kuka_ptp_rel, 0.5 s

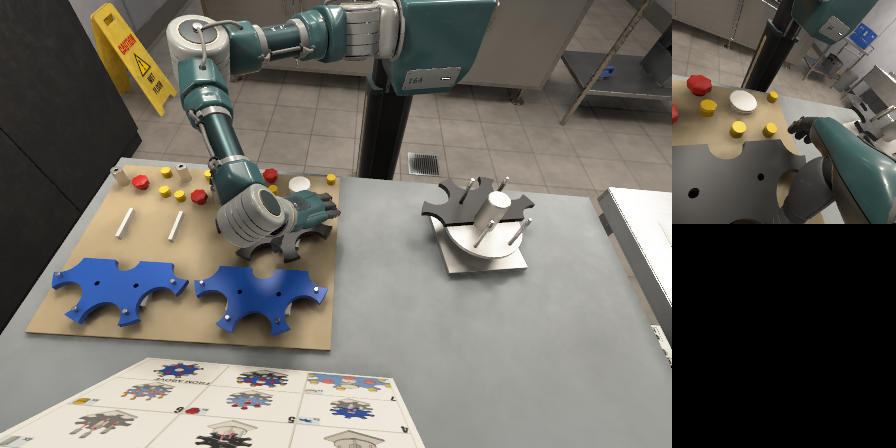R joints 108 68 -122 86 134 -99 -113, 406 -340 52, -13 0 -99, -63 77 8, 96, tips 15 -21 118, 21 115 119, 4 115 121, -13 116 117, -28 113 96. Torso joints 635. Base. Camera 808 -357 611, -58 13 -81, 17 98 4

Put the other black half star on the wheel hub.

PTP_REL {A1 -2.37, A2 -0.32, A3 0.04, A4 -0.34, A5 -0.62, A6 1.87, A7 -1.22}
